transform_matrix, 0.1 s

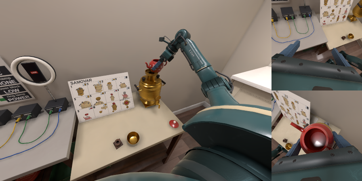R 528 -489 348, 48 31 -82, 54 -84 -1, 99. L 389 352 316, 53 -48 -70, -67 -74 0, 110. Base. Camera 103 -48 570, 68 -44 -58, -55 -84 0
right matrix: 0.692 0.542 0.476 0.528 0.442 -0.841 0.313 -0.489 0.570 -0.006 -0.821 0.348; gripper: 0.099
left matrix: 0.516 -0.670 0.534 0.389 -0.467 -0.743 -0.480 0.352 0.718 -0.002 -0.696 0.316; gripper: 0.110
base: 0.000 0.000 0.000

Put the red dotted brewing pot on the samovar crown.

right matrix: 0.693 0.538 0.480 0.541 0.439 -0.843 0.311 -0.479 0.572 -0.005 -0.821 0.349; gripper: 0.093
left matrix: 0.516 -0.670 0.534 0.389 -0.467 -0.743 -0.480 0.353 0.719 -0.002 -0.695 0.316
